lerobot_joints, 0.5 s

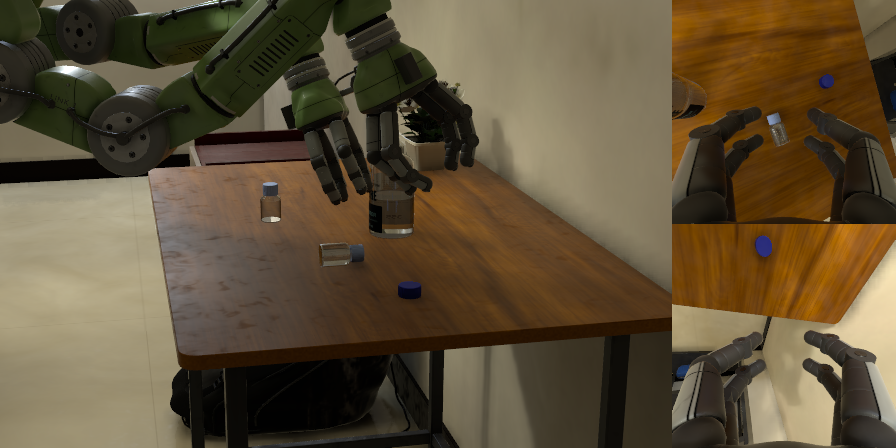R joints 19 1 56 77 125 137 90, 572 -380 185, 41 -20 -89, 88 33 33, 45, tips 18 -31 147, 18 30 147, -18 30 147, -18 -31 147. L joints -37 -9 93 19 31 -93 137, 520 -148 109, 30 -30 -90, -34 -92 20, 50, tips 19 33 147, 18 -33 147, -18 -33 147, -18 33 147. Torso joints 614. Camera 215 -1587 481, 19 94 -28, 98 -20 -1
{"right_j1.pos": 18.7, "right_j2.pos": 1.5, "right_j3.pos": 55.9, "right_j4.pos": 77.1, "right_j5.pos": 124.8, "right_j6.pos": 136.8, "right_j7.pos": 90.4, "right_grip.pos": 36, "right_thumb_x.pos": 18.5, "right_thumb_y.pos": -30.9, "right_thumb_z.pos": 146.6, "right_index_x.pos": 18.4, "right_index_y.pos": 30.5, "right_index_z.pos": 146.8, "right_middle_x.pos": -18.4, "right_middle_y.pos": 30.3, "right_middle_z.pos": 146.6, "right_ring_x.pos": -18.4, "right_ring_y.pos": -30.7, "right_ring_z.pos": 146.9, "left_j1.pos": -36.6, "left_j2.pos": -8.7, "left_j3.pos": 93.0, "left_j4.pos": 18.7, "left_j5.pos": 31.4, "left_j6.pos": -93.0, "left_j7.pos": 136.7, "left_grip.pos": 40, "left_thumb_x.pos": 18.7, "left_thumb_y.pos": 33.0, "left_thumb_z.pos": 146.9, "left_index_x.pos": 18.4, "left_index_y.pos": -33.2, "left_index_z.pos": 146.8, "left_middle_x.pos": -18.4, "left_middle_y.pos": -32.6, "left_middle_z.pos": 146.7, "left_ring_x.pos": -18.4, "left_ring_y.pos": 32.9, "left_ring_z.pos": 146.6, "t1.pos": 614.4}

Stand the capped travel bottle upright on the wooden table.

{"right_j1.pos": 24.7, "right_j2.pos": -1.4, "right_j3.pos": 50.5, "right_j4.pos": 86.5, "right_j5.pos": 134.9, "right_j6.pos": 125.8, "right_j7.pos": 93.0, "right_grip.pos": 36, "right_thumb_x.pos": 18.5, "right_thumb_y.pos": -31.2, "right_thumb_z.pos": 146.4, "right_index_x.pos": 18.4, "right_index_y.pos": 31.1, "right_index_z.pos": 146.7, "right_middle_x.pos": -18.4, "right_middle_y.pos": 30.3, "right_middle_z.pos": 146.2, "right_ring_x.pos": -18.4, "right_ring_y.pos": -30.6, "right_ring_z.pos": 146.9, "left_j1.pos": -36.7, "left_j2.pos": 34.4, "left_j3.pos": 56.9, "left_j4.pos": 0.9, "left_j5.pos": 44.2, "left_j6.pos": -117.0, "left_j7.pos": 163.6, "left_grip.pos": 40, "left_thumb_x.pos": 18.7, "left_thumb_y.pos": 32.9, "left_thumb_z.pos": 147.2, "left_index_x.pos": 18.4, "left_index_y.pos": -33.5, "left_index_z.pos": 146.8, "left_middle_x.pos": -18.4, "left_middle_y.pos": -32.9, "left_middle_z.pos": 146.7, "left_ring_x.pos": -18.4, "left_ring_y.pos": 33.2, "left_ring_z.pos": 146.7, "t1.pos": 614.5}
